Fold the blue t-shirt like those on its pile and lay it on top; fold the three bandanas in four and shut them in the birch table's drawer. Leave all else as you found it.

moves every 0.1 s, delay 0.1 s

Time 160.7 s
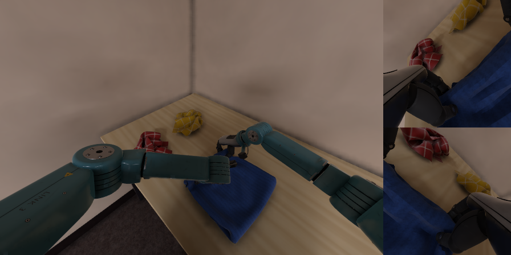C540 R539635356501600499432502573011t516536623i521562625m505562624e595583280 L504635324501600499569498427010t516463622i522439624m504437624e450572294 E500540

R502487498 L502487497
R502487498i500484494 L502488498
R502487498500500501500 L502488498
R502487499t502522491 L502487498501501501500
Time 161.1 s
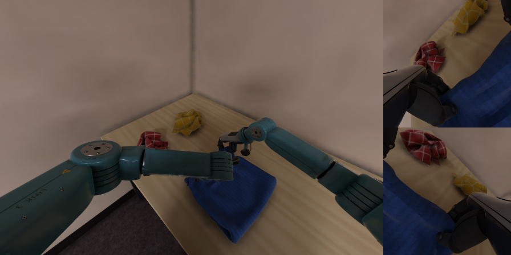C540 R540630355501600499432502573010t517536623i521562625m504562624e597581279 L505630323501600499569498427010t516463622i522439624m504437624e450570295 E500540

R502488498 L501487498
R502488498501500500500 L502488498
R502487498t501523491 L501488498e501492503
R502487498 L502488498
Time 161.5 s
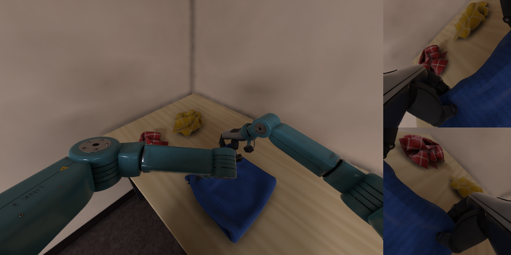C540 R541624354501600500432500573010t517536623i522562625m504562624e600580279 L505624322501600500568500427010t516463622i522439624m504437624e451567296 E500540

R501490499i498483494 L501490498
R501493499m500492497 L501493498
L501496499
R500499500
